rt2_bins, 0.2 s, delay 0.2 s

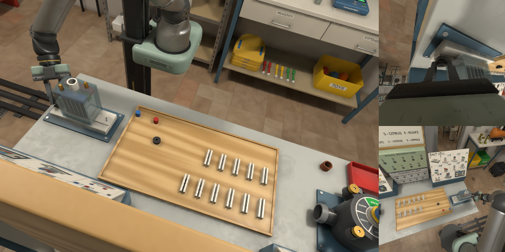R -227 -456 56, 37 -58 -73, 84 55 -1, 27. Base. Camera 296 -895 757, -7 59 -81, 95 28 13

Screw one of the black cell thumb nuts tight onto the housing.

0 128 128 128 128 128 130 158 128 128 128
